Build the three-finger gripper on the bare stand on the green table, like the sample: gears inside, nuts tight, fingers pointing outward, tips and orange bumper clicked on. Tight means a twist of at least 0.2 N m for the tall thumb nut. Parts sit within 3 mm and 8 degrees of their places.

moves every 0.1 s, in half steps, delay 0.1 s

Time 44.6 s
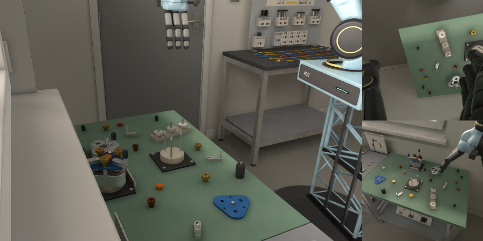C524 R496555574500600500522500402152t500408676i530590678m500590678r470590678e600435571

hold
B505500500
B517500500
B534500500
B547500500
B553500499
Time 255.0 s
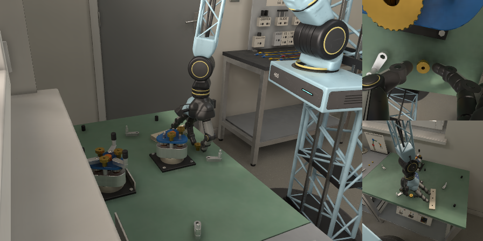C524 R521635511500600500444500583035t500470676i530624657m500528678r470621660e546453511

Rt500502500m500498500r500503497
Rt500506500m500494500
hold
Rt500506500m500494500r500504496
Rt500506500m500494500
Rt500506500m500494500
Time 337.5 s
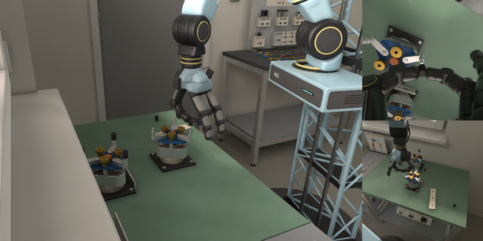C524 R512603482502600498572497431007t500483657i530594676m500514658r470595676e556440534

R500504500498502499500
R501510498499502497500
R500512500
R500512500
R500512500
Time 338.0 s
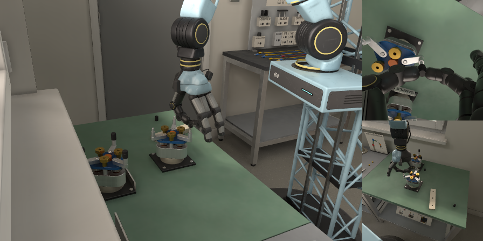C524 R512605482504600498571496430008t500483657i530594676m500514658r470595676e555441534

R500512500
R500512500
R500510500
R501510498
R501512498
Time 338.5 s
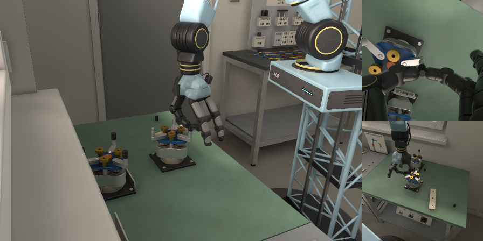C524 R512608482504600498571496430008t500483657i530594676m500514659r470595676e552443533

R500512500
R499512502
R499512502
R500514500
hold
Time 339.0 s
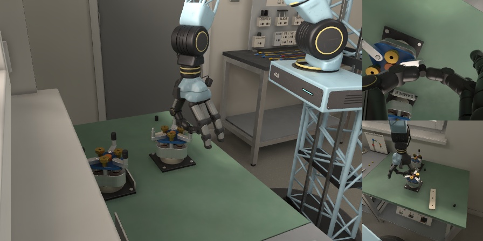C524 R512610482503600498571496430008t500483656i530594676m500515658r470595676e551444532

hold
R499506502
R497500501
hold
hold
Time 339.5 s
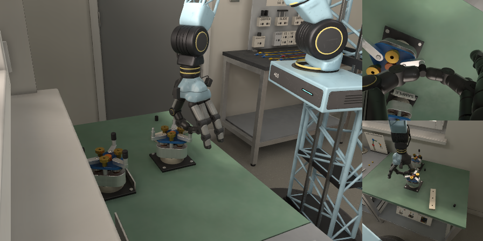C524 R512610482503600498571496430008t500483656i530594676m500515659r470595676e551444531

hold
R500500500
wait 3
R500500500
hold
hold
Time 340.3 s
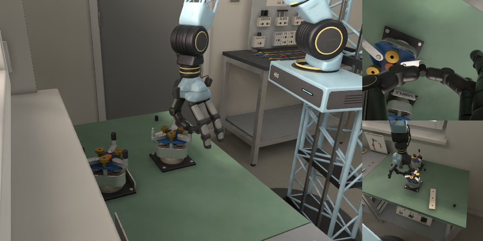C524 R512609482504600498571496430008t500483657i530594676m500515659r470595676e551444532

hold
Rt500511494m500482490
Rt500503499m500494498
Rt500499500m500499500
Rm500501500
Rt500499500
Rm500500499
Rt500497500m500502500
Rt500495500m500504500
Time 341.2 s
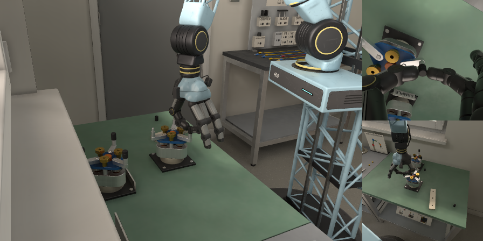C524 R512609482504600498571496430012t500481657i530594676m500517659r470595676e551444532

Rt500495499
Rt500497500i500509496m500502500r500508496
Ri500517491r500516491
Rt500500501i500517490m500500501r500517490
Ri500516489m500501501r500516490
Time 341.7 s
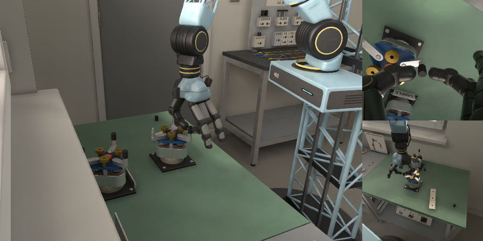C524 R512609482504600498571496430021t500476657i530602673m500520659r470602672e551444532

Ri500515489r500512491
Rr500510492
R500496500i500507494r500507494
R499482502r500505496
R497468505500502500500
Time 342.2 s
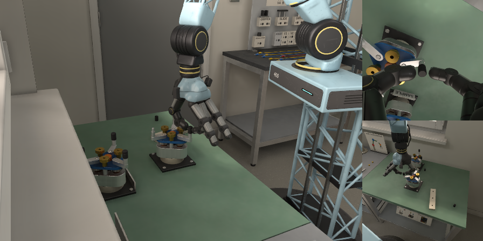C524 R512609482504600498571496430021t500477657i530623659m500521660r470622659e551444532

R495460518500506500500
R489464536500512500500
R479478562500520500500
R471494586500526500500
R466504600500530500500
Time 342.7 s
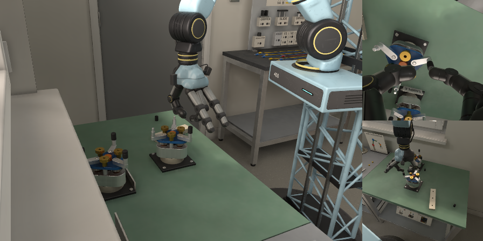C524 R509601489503600497565496424021t500477657i530624657m500521660r470624657e557439538

R466508604500534500500
R465510606502534501500
R465510606502534501500
R465512606502534501500
R465514606502532501500
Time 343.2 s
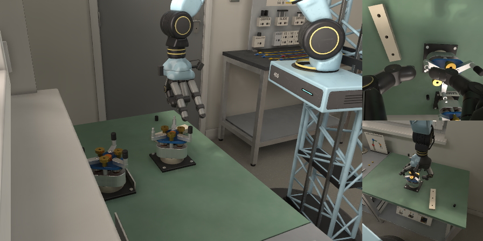C524 R500603515502600497540496409021t500477657i530624657m500521660r470624657e558439549

R465516606502532501500
R464518603502534501500
R466532600502532501500
R467546595503530499500
R470556590503528499500
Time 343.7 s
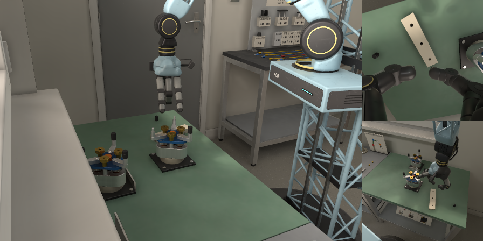C524 R490608543501600497512497401021t500477657i530624657m500521660r470624657e554444560

R469560587502528501500
R471562589502528501500
R472560587502528501500
R474558576502524501500
R479554562502520501500
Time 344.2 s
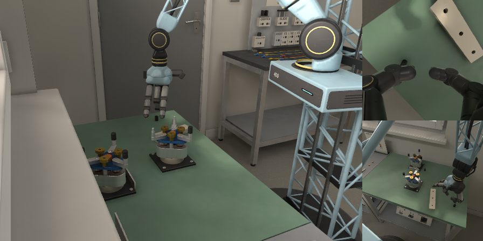C524 R483624566501600497486497401021t500477657i530624657m500521660r470624657e542456570

R486546541502512501500
R493532522501506503500
R498516506
R502504501502500501500
hold
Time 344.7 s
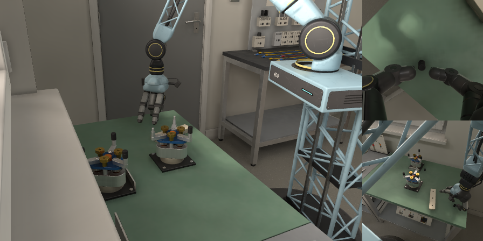C524 R479634576500600497476497403021t500477657i530624657m500521660r470624657e536464576

hold
R497506501
R494514501502500501500
R494522501
R499524502
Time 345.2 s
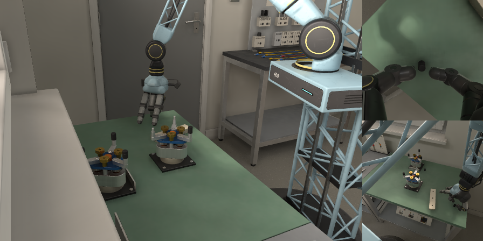C524 R479635576500600498476498403021t500477657i530624657m500521660r470624657e535465575

R502520501
R501512498
hold
hold
R500500500
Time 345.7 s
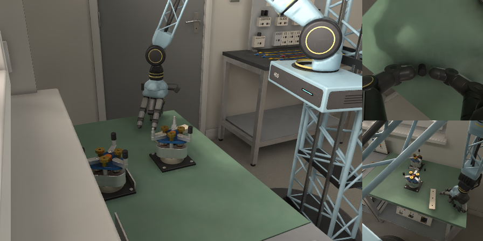C524 R479639576499600499476499403021t500477657i530624657m500521660r470624657e532468575

hold
Rt500502500m500498500
Rt500505500m500495500
hold
Rt500504500m500495500
Rt500503500m500495500
Rt500501499i500500501m500495498r500499501
Rt500507495i500496504m500486491r500495504
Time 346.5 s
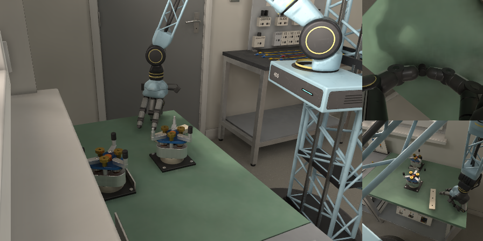C524 R479639576499600499476499403011t500481658i530624657m500516661r470624657e532468575

Rt500513491i500493506m500477484r500493506
Rt500515491i500493506m500476484r500492506
Rt500516492i500492506m500476485r500492506
Ri500492506r500492506
Ri500492506m500476485r500492505
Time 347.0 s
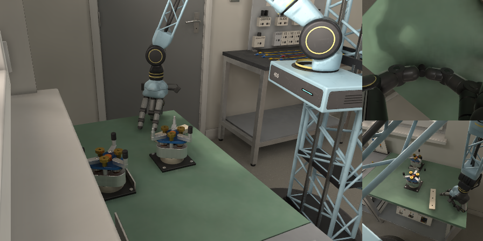C524 R479639576499600499476499403007t500483656i530616664m500513659r470615665e532468575

Rt500515491i500492505r500492505
R500496500i500492505m500475484r500492505
R499484497i500492505r500492505
R500468488i500492504r500492504
R502454468r500491504
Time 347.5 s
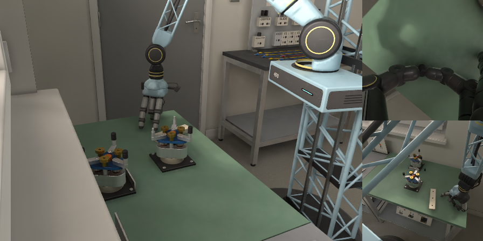C524 R478637575499600499476499403007t500483657i530604672m500514659r470603672e533467574

R503448444
R502448423i500495502r500496502
R504450410
R504450402498500499500
R503448400
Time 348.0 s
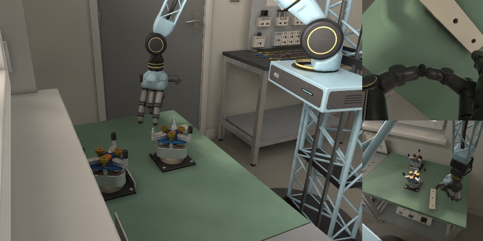C524 R479624558499600499476499403007t500483657i530595676m500514659r470595676e539457564

R502450401
R503450400
R503450400
R502448401
R504450402
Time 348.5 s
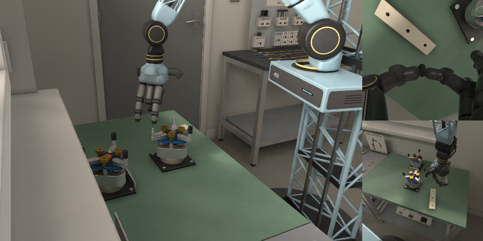C524 R480611532499600498476498403007t500483657i530595676m500514659r470595676e546448549

R504452402
R504458398e522484448
R502466394497500501500e516490446
R503480392e506498447
R504490395e498504451
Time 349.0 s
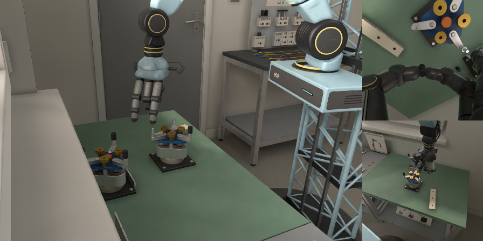C524 R481600505499600498476497403007t500483657i530595676m500514659r470595676e552443535

R504500402
R502504416
R503514444
R501518469
R500514488
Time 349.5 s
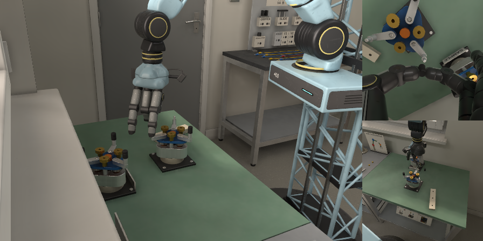C524 R482601484499600498475498403007t500483657i530595676m500514659r470595676e550445524

R501506496
hold
hold
hold
R502504501
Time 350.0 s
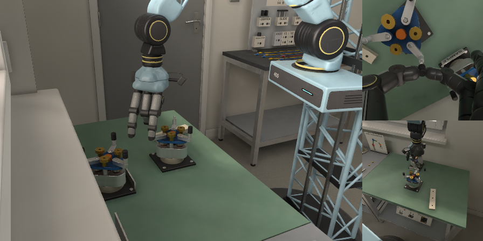C524 R482603483499600497476497403008t500483657i530595676m500514659r470595676e549447523

R503508499498502499500
R501512498
R500512500500500500500
R500512500
R500510500
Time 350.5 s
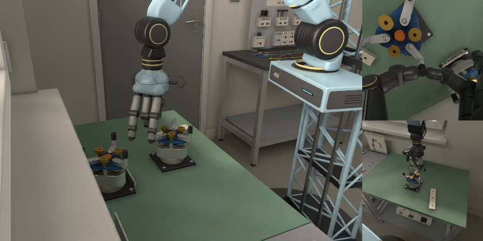C524 R482605483499600497475497403008t500483657i530595676m500514659r470595676e548448522

R500510500
R500512500
R502514501
R500512500
R500510500
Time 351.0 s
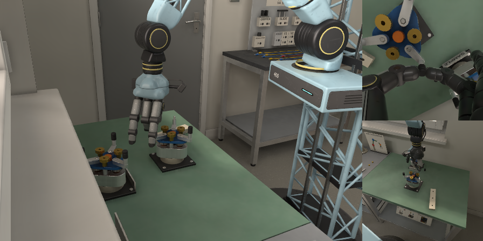C524 R482608483499600497475497403008t500483657i530595676m500514659r470595676e546449522

R500512500
R502516501
R502518501
hold
R500500500
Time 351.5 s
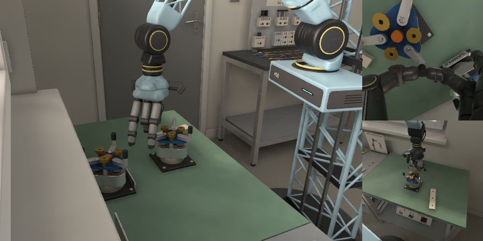C524 R482609483499600497475497403009t500483656i530595676m500514659r470595676e545450521

R502500501
hold
hold
hold
hold
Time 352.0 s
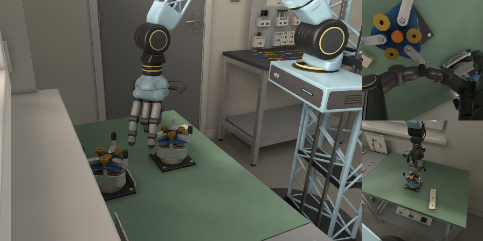C524 R482609483499600497475497403008t500483657i530595676m500514659r470595676e545450521

R502500504
R501500506
hold
hold
hold
Rt500508496m500486493
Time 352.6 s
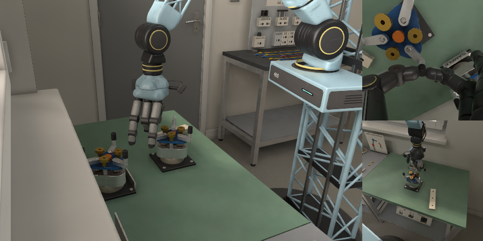C524 R482609484499600497475497403008t500483657i530595676m500514659r470595676e546450522

Rt500501500m500499500
Rt500499500m500500501
Rm500500499
Rt500499499m500500499
Rt500499499
Rt500495500m500503500
Rt500495500m500504500
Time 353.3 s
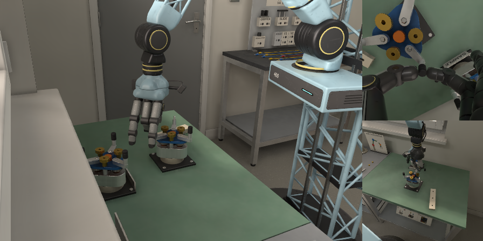C524 R482609484499600497475497403013t500481657i530595676m500516659r470595676e546450522

hold
Rt500499500i500513493r500513493
Rt500500501i500517491m500501501r500520489
Ri500517490
Ri500515489r500514490
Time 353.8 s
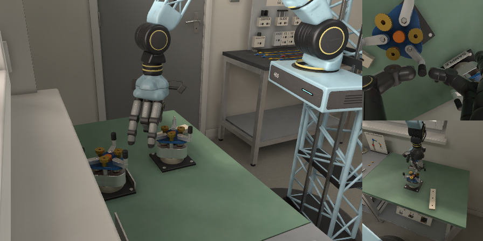C524 R482609484499600497475497403021t500476657i530605671m500520659r470605671e546450522

Ri500513490r500512491
hold
R500490500500502500500r500506495
R500474500500504500500i500503498
R496464499500514500500i500502498
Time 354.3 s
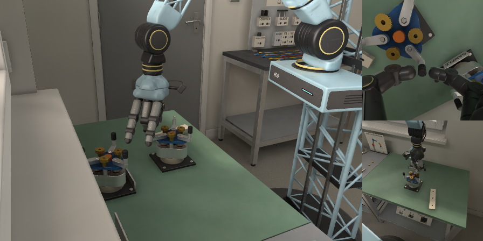C524 R482609484499600497475497403021t500476658i530622659m500521660r470623658e546449522

R491466499501530503500i500501499r500501499
R486474496502548504500
R483484494502564504500
R478490493502574504500
R476496494504578505500
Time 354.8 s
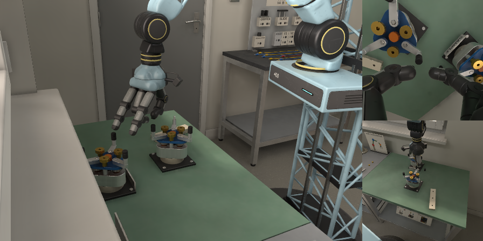C524 R480601483496600498445496417021t500476658i530624657m500521660r470624657e552446517

R477496492507580504500
R478500490507580504500
R477500492508580503500
R476500494506580502500
R474500493506580502500
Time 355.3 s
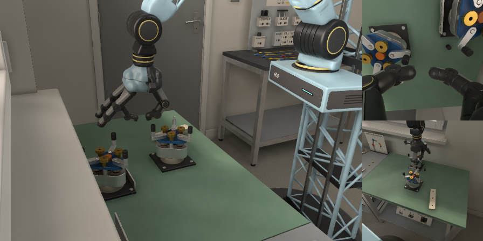C524 R473600481495600507403497475021t500476658i530624657m500521660r470624657e554449502

R474500493507580500500
R474500493507580500500
R473500494507580500500
R474502495507580497500
R474500495505580496500
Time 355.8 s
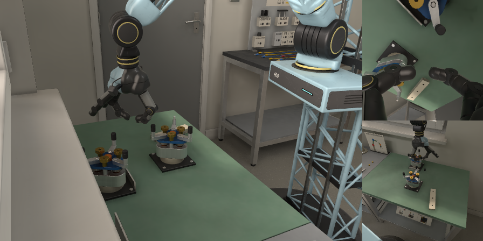C524 R467600480503599513411496546021t500476658i530624657m500521660r470624657e552457488

R474500495505580496500
R474500495505580496500
R474502495503578495500
R472502496502578494500
R473500497500580493500
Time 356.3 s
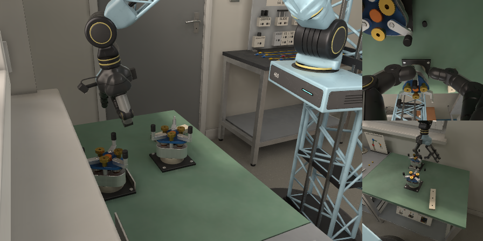C524 R461600478516598511465495593021t500476658i530624657m500521660r470624657e545468481

R475502498500580493500
R475508498499578494500
R478516497499572494500
R482530498498562496500
R486548500498548496500
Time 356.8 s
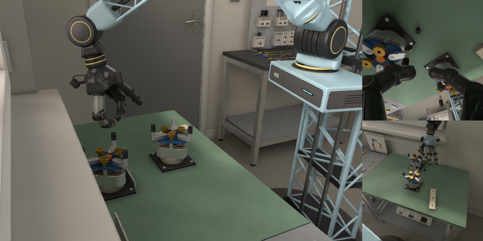C524 R454602477524597497534495594021t500476658i530624657m500521660r470624657e538477481

R488570500497538498500
R489594498498534499500e468554494
R491604499498530499500e468560491
R493602500498526499500e467560495
R494582501497520501500e474546500
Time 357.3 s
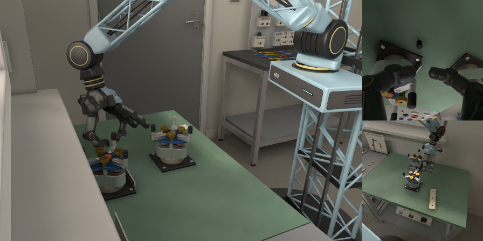C524 R451621476524596487565494576021t500476658i530624657m500521660r470624657e530489481

R497558501499512502500
R500532500499506502500
hold
hold
R500498500
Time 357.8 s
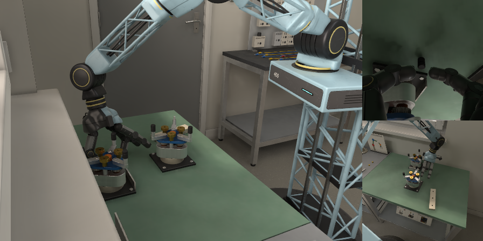C524 R450635476523596483573495568021t500476658i530624657m500521660r470624657e525497480

hold
R500502500t500498500m500502500
R502504497
R503506495m500502500
R504508493
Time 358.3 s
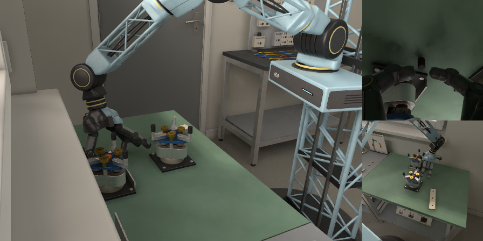C524 R450635476522596483573495568024t500475658i530624657m500522660r470624657e525497480

R503512495
R501520498
R500522500
R500516500
R500506500
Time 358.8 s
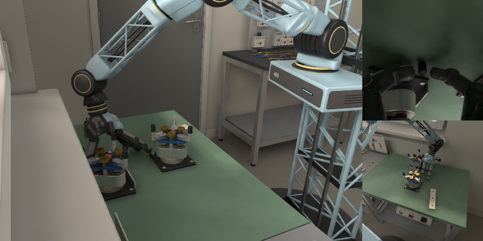C524 R451640475523596483573495568025t500475658i530624657m500523660r470624657e525499480

hold
hold
Rt500504500m500496500
Rt500506500m500495500
Rm500495500
Rt500504500m500495500
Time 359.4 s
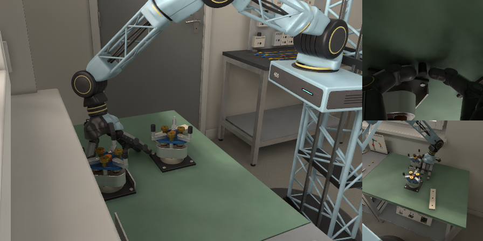C524 R451640475522596483573495568018t500478658i530624657m500519660r470624657e524500480

Rt500503500m500495500
Rt500503500m500495500
Rt500499499m500499499
Rt500501498i500498502m500496497r500498502
Rt500503498i500493505m500493496r500494505
